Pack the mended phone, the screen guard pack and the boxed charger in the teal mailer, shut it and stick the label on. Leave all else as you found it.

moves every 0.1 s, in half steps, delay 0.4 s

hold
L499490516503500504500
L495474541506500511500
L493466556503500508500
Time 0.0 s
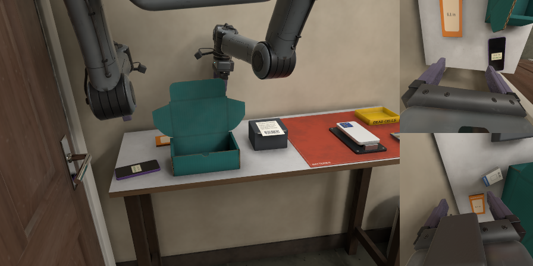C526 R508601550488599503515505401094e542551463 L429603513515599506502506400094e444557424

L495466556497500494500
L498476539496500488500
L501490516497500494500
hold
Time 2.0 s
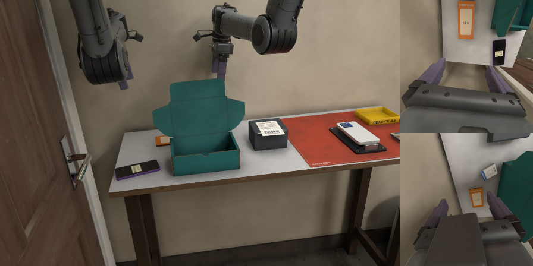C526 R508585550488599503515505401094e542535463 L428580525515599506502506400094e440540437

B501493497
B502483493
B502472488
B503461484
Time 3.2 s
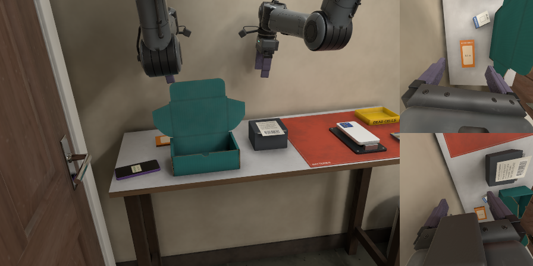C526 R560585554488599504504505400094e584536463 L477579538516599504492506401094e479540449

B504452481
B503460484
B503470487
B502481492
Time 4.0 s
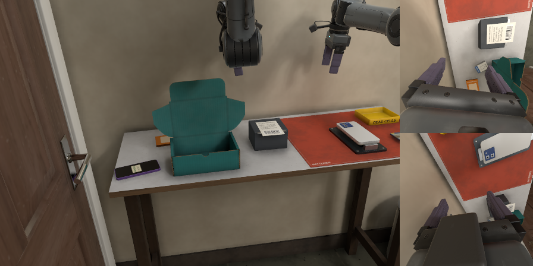C526 R616585552489599506493505400094e629536459 L532579546516599503480506402094e523540457

hold
hold
hold
L509494456501512504496
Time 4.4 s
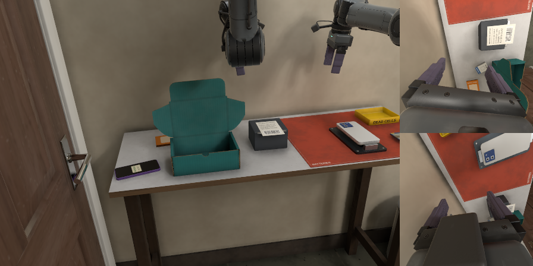C526 R616585552489599506493505400094e630536459 L532579546516599503480506402094e523540457

L516492412503526508500
L517502392504536510500
L513508393502542512500
L505520396500548514500
L496534399501552516500
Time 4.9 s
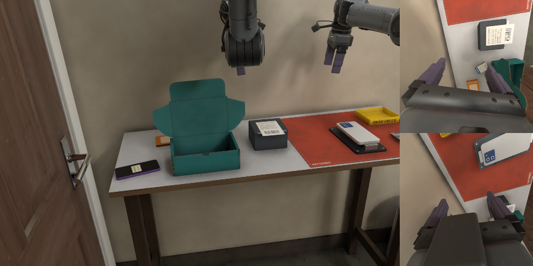C526 R616585552489599506493505400094e630535459 L533578539514599502474506404094e520541448

L485540407499554516500
L474540413496554515500
L462536417496554515500
L452530415494552515500
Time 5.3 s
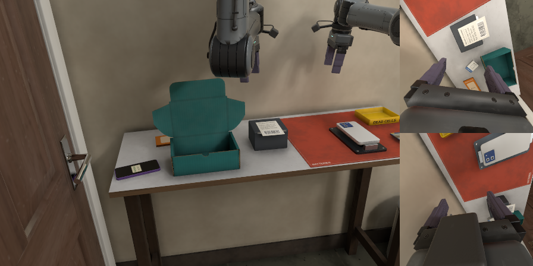C526 R616585552489599506493505400094e630535459 L535581516505600501443504418090e508539427

L441518414492552513500
L435506413492552511500
L427498415492548511500
L420494420489548510500
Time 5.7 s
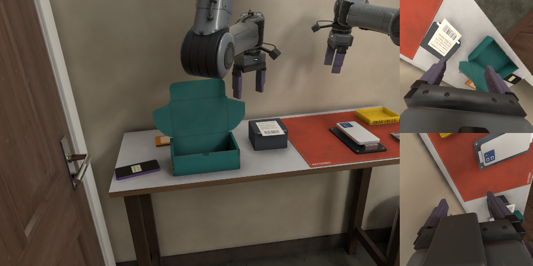C526 R616585552489599506493505400094e630535459 L528590496492600500415493449090e493532413

L416496431487548508500
L411500439487546506500
L402506455487546506500
L396514468487546506500
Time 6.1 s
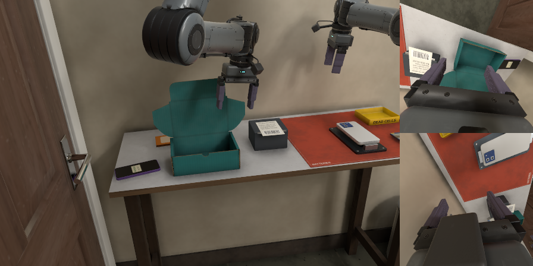C526 R616585552489599506493505400094e630536459 L511591475482598498402482490090e482517397

L395526487487544504500
L397538503487542504500
L402546518488538502500
L401550528488536502500
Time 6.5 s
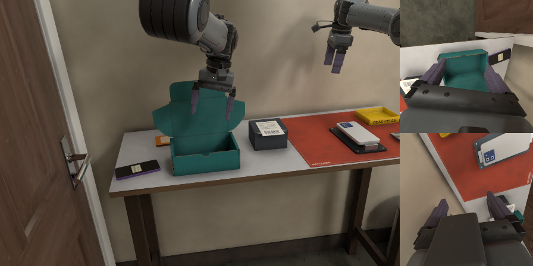C526 R616585552489599506493505400094e630536459 L493591465477597495405479523090e497510381

L410556535488534500500
L411556541488534502500
L418558544488536500500
L422562543486538500500
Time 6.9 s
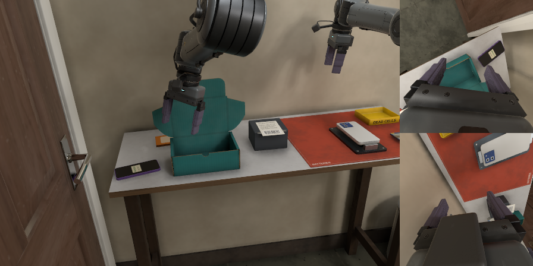C526 R616585552489599506493505400094e630536459 L470600466474596493417482553090e510521389

L428564544484540501500
L433562539484544501500
L452548528486540500500
L472532513488532500500
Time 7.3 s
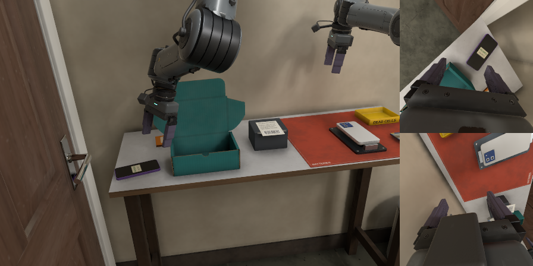C526 R616585552489599506493505400094e630536459 L451613474472596491435488575090e493527404

L488518504492520501500
L496506501498506500500
hold
hold
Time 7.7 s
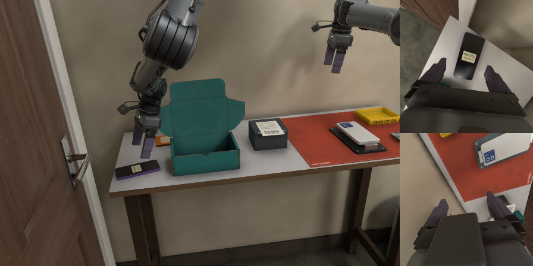C526 R616585552489599506493505400094e630536459 L438625481469594489461498592090e478526417

L494524501500502500500
L486548500500504500500
L484548499
L485538496
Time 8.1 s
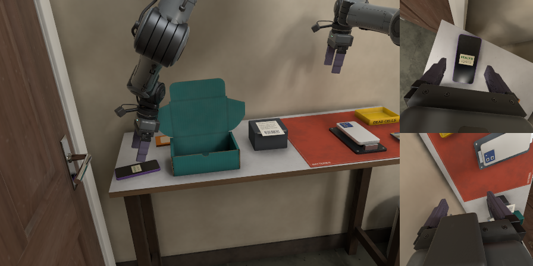C526 R616585552489599506493505400094e630536459 L437627481468594489466500594090e477526417

L487536496
L489532496
L494518499
L498506500
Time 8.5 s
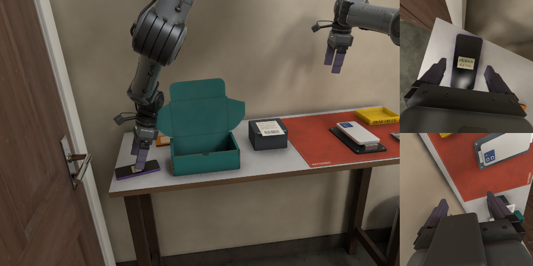C526 R616585552489599506493505400094e630536459 L434636481468594489468500595090e475526423

hold
L500502500500500500476
hold
hold
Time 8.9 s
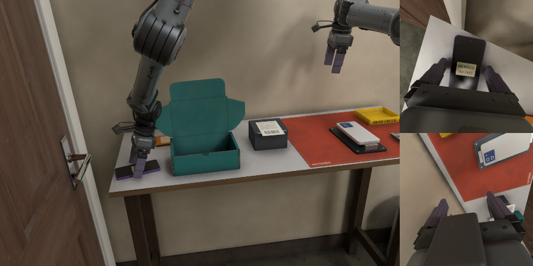C526 R616585552489599506493505400094e630535459 L433641481468594489468500595090e475527427

hold
hold
hold
L500502498500502500496
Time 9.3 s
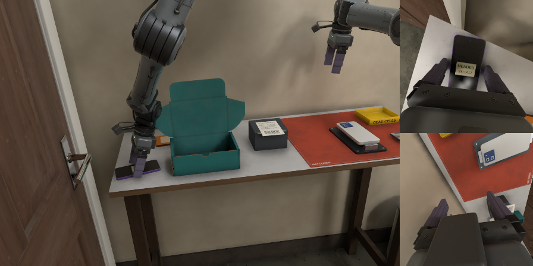C526 R616585552489599506493505400094e630536459 L433641481468594489468500595071e475527427

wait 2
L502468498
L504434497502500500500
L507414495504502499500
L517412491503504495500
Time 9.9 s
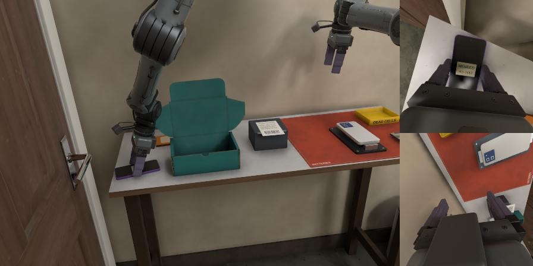C526 R616585552489599506493505400094e630536459 L433641481468594489469500595070e474527427

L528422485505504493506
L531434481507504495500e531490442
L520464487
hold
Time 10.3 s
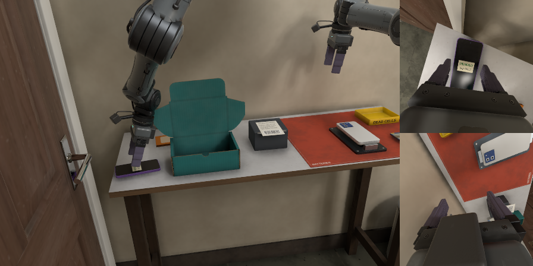C526 R616585552489599506493505400094e630536459 L434627480468594492470498595067e475523414

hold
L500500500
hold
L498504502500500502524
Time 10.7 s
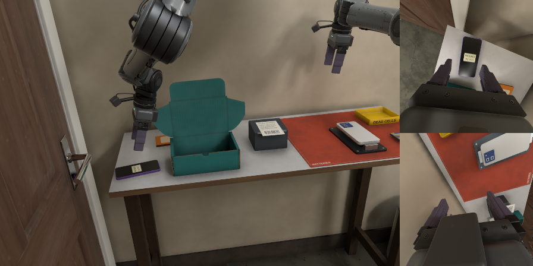C526 R616585552489599506493505400094e630535459 L439615477471596496472496596066e479521406

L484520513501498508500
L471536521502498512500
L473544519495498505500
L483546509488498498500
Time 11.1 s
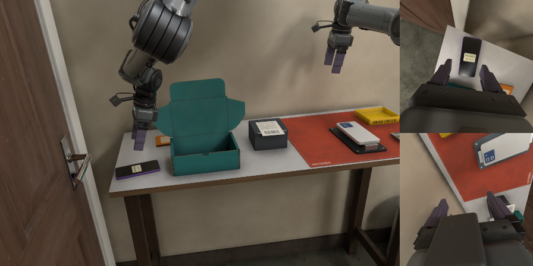C526 R616585552489599506493505400094e630535459 L439616477470595496472496596066e478521406

L493530505491500497500
hold
hold
hold
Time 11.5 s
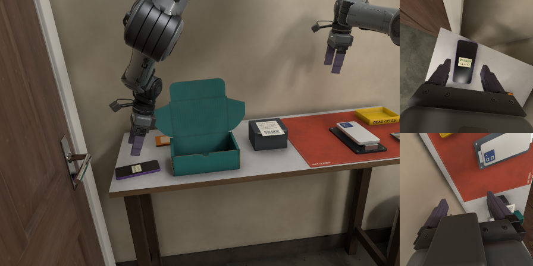C526 R616585552489599506493505400094e630535459 L434625481467594491471499596090e474523416

hold
hold
L502526498
L502550498
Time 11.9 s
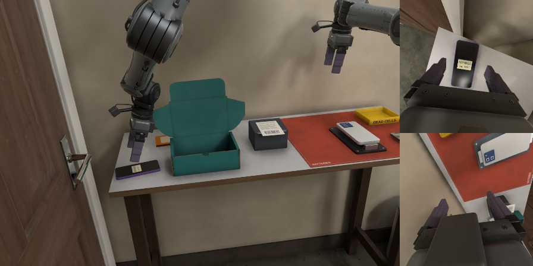C526 R616585552489599506493505400094e630535459 L433626481467594491471500596090e474523417

L500550500
L500540500
L500536500
L500534500
L500520500
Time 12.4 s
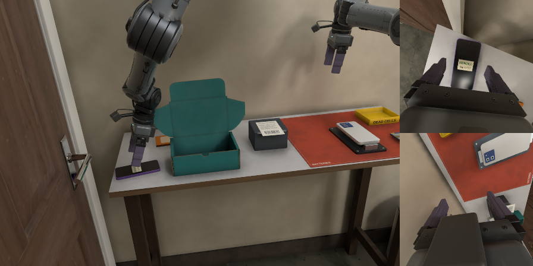C526 R616585552489599506493505400094e630535459 L434633480467594490471500596090e473525421

hold
L500500500
L500500500500500500475
hold
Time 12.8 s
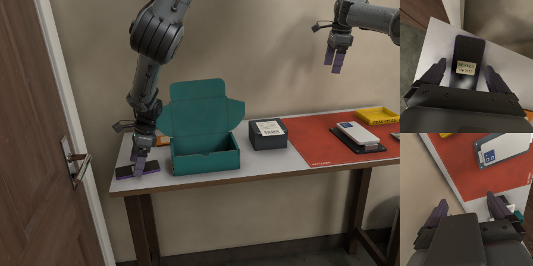C526 R616585552489599506493505400094e630535459 L433641481467594490471500596090e474526426

hold
hold
hold
hold
hold
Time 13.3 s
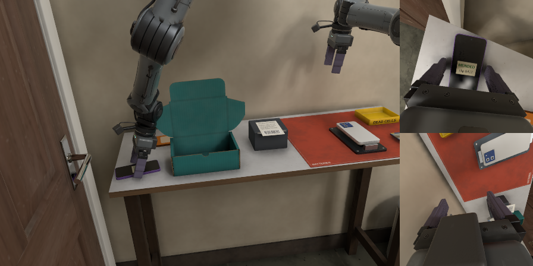C526 R616585552489599506493505400094e630535459 L433641480467594490471500596090e474526426

hold
L500500500498500500495
hold
L500500500500500500500
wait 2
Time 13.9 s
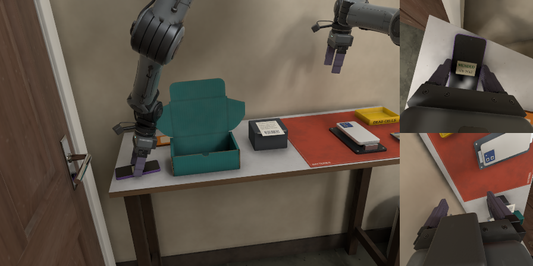C526 R616585552489599506493505400094e630535459 L433641480467594490471500596070e474526426

L502468502
L504434501502500498500
L508414501503502495500e509486442
L518410499505502491500
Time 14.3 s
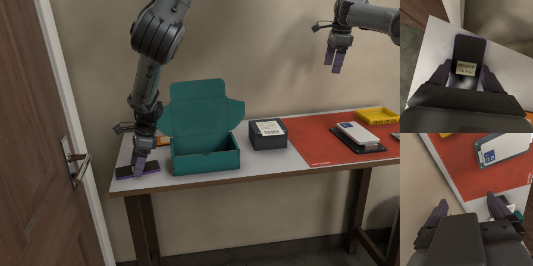C526 R616585552489599506493505400094e630535459 L433641480467594490471500596070e474526426

L528416499506502489500
L529428501508504489500
L520460501
L508488499
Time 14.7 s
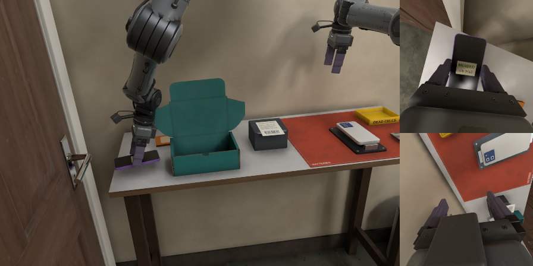C526 R616585552489599506493505400094e630535459 L435626481470595492472499596070e476524414

L500498502
hold
hold
hold
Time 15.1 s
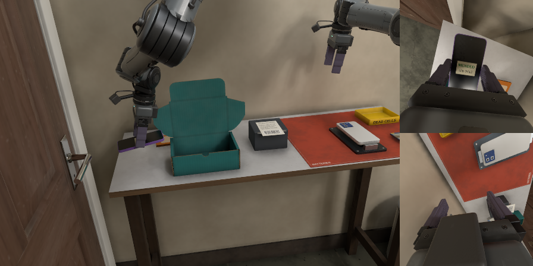C526 R616585552489599506493505400094e630535459 L441614481476597497474496596070e480524409

L537494492504500499500
L575488486508500499500
L594492493508504501500
L597498511509510505500
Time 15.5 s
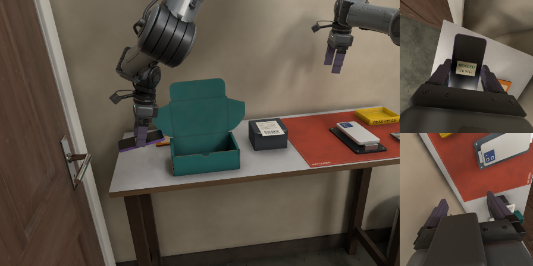C526 R616585552489599506493505400094e630535459 L440614481476597497473496596070e480524409

L599502520503512508500
L599508520495510507500
L597510525489510506500
L595510525489510506500
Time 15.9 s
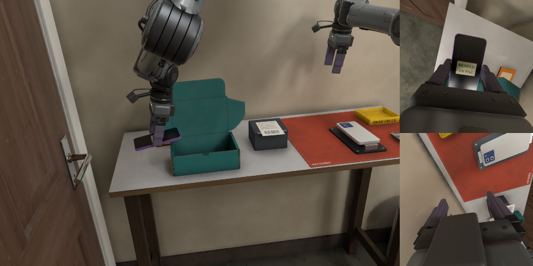C526 R616585552489599506493505400094e630535459 L459613481474597504477490597070e482520400

L582516521489508506500
L563524516489508506500
L536516510
L511504504498502500500
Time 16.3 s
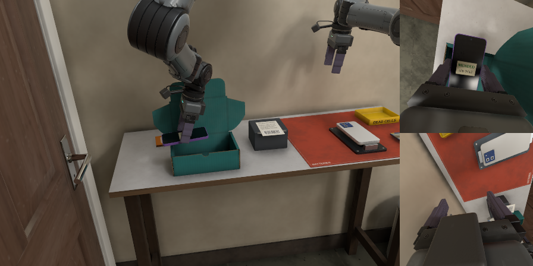C526 R616585552489599506493505400094e630536459 L481615486469595500485495599070e476521408

hold
hold
L500524502
L500550502
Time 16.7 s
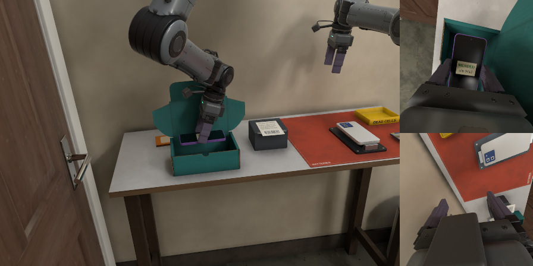C526 R616585552489599506493505400094e630535459 L489618488466594496489500599070e476525417

L500560502
L502560500500500500500
L500560500
L500554500
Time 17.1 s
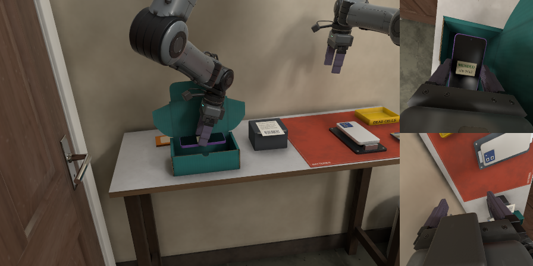C526 R616585552489599506493505400094e630536459 L489624488466594496489500599070e475526420

L500538500
L500524500500500500510
L500510500500500500508
hold
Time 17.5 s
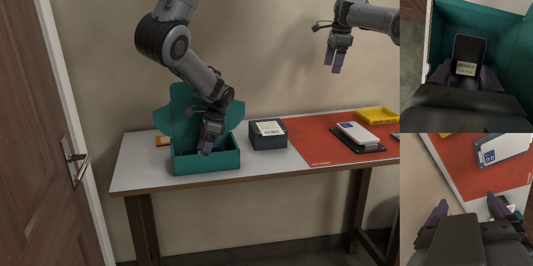C526 R616585552489599506493505400094e630535459 L489637488466594496489500599070e477529427

hold
hold
hold
hold
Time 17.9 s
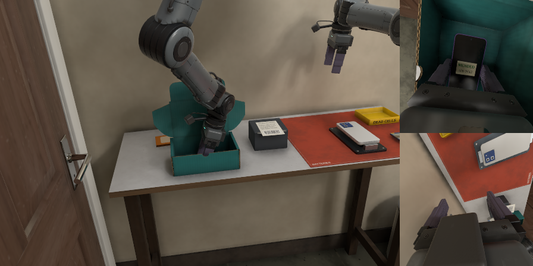C526 R616585552489599506493505400094e630535459 L490640488466594496489500599070e478529429

hold
L500474500
L500448500
L498432498
L500428500
L500434500
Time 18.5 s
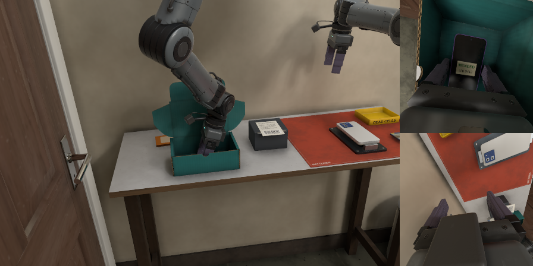C526 R616585552489599506493505400094e630535459 L490639488466594496489500599078e477529427

L500446500
L498468500
hold
hold
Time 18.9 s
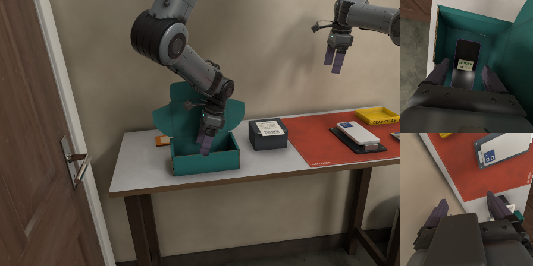C526 R616585552489599506493505400094e630535459 L490625488466594496489500599078e475525420

hold
hold
hold
L502500500
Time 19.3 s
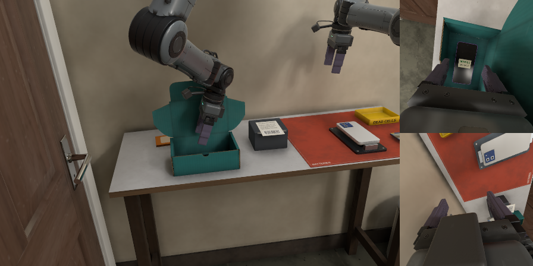C526 R616585552489599506493505400094e630535459 L489619488466594496489500599078e475525418

Le486496516
Le476494528
Le477494530
Le480496530
Le481496533
Le480494538
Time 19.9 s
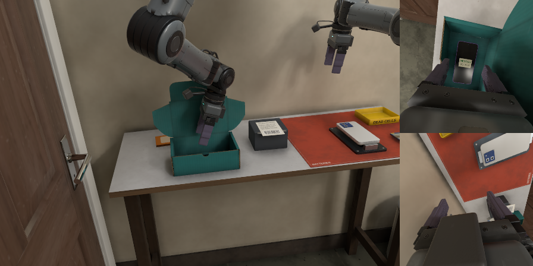C526 R616585552489599506493505400094e630535459 L490619488466594496489500599078e472524421

Le478492542
Le477490546
Le478488550
Le476486554
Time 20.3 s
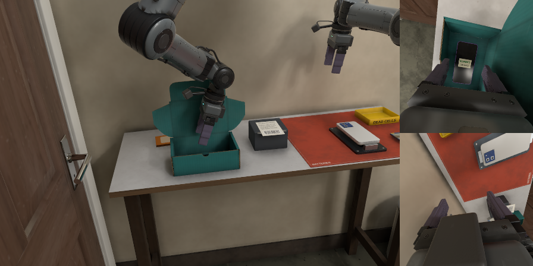C526 R616585552489599506493505400094e630536459 L490619488466594497489500599078e467522428

Le477482558
Le479480560
Le481478560
Le485478559
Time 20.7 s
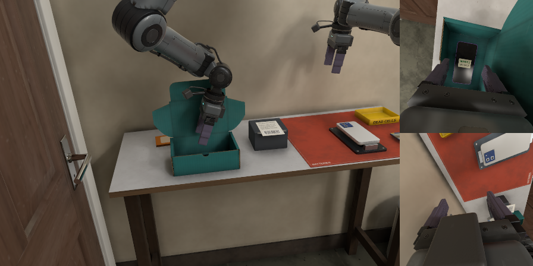C526 R616585552489599506493505400094e630536459 L490619488466594497489500599078e461519440

Le489476558
Le491476558
L500500500e493476558
Le497478555
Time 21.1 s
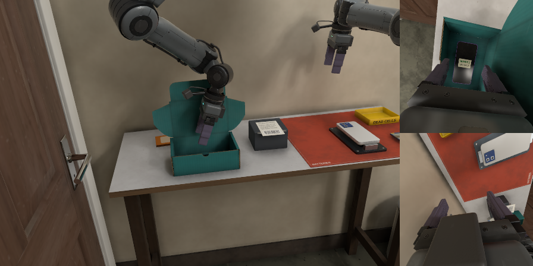C526 R616585552489599506493505400094e630536459 L490619488466594497489500599078e457515453

Le500478553
Le502476552
Le506476552
Le508478551
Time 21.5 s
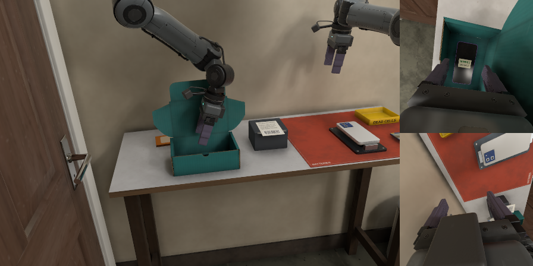C526 R616585552489599506493505400094e630536459 L490619488466594497489500599078e455509465

L500500498e509482541
Le506492521
hold
hold
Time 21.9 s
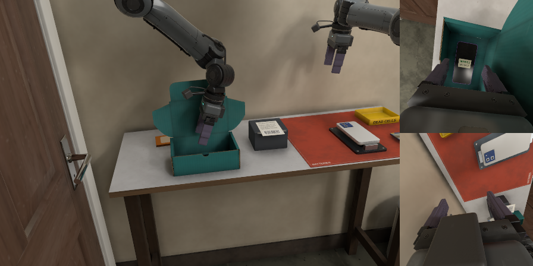C526 R616585552489599506493505400094e630535459 L490619488466594497489500599078e456504477

hold
L483460484500500500516
L469420469
L455406463498500502500
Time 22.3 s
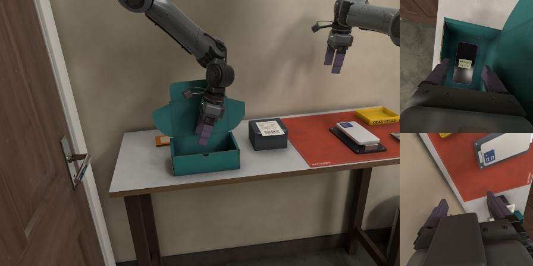C526 R616585552489599506493505400094e630536459 L490619488466594496489500599078e456503479

L456408465
L450410470498500502500
L443412473496500503500
L435418484495500505500
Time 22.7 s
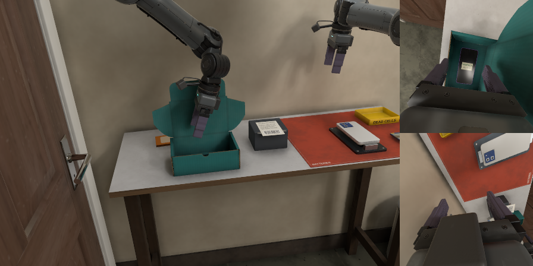C526 R616585552489599506493505400094e630536459 L484605482466594496489500599094e448493475

L425428498495500505500
L417446524495500505500
L416466542492504503500
L435484547486520500500
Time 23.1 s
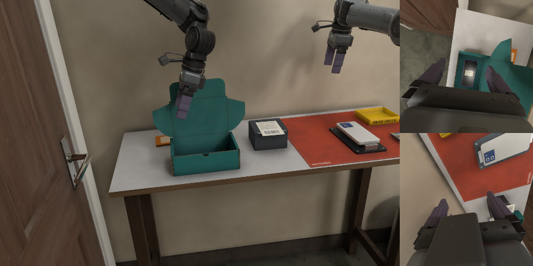C526 R616585552489599506493505400094e630536459 L472586477464593494489502599094e439476467

L452494542481536497500
L466498540481544495500
L468500542479548493500
L473502543478550491500
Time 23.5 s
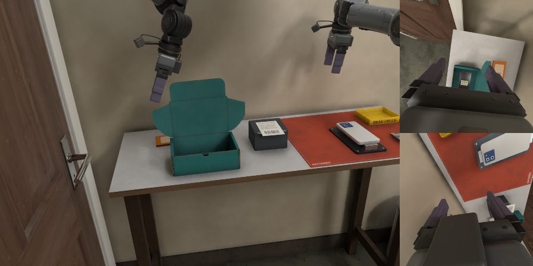C526 R616585552489599506493505400094e630536459 L455578484462592490496509600094e435464460

L475502543480550491500
L476504542481550493500
L481506546481550493500
L485510547482550491500
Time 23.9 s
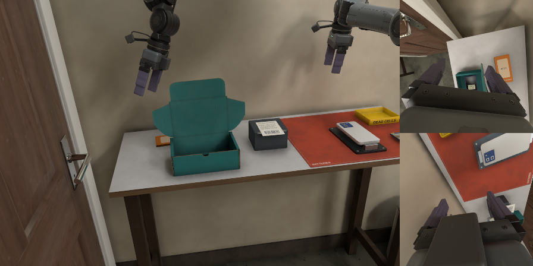C526 R616585552489599506493505400094e630536459 L448578493463592489531524592094e436464461

L489512546482550491500
L493512546482552491500
L499516547482552491500
L505518546484550490500e513518530
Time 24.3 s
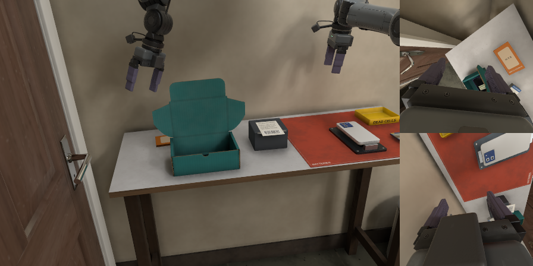C526 R616585552489599506493505400094e630536459 L443579505465593489568533565094e437467464

L513522544484550490500
L519524543486552490500
L527528540486552490500
L533530539486552490500
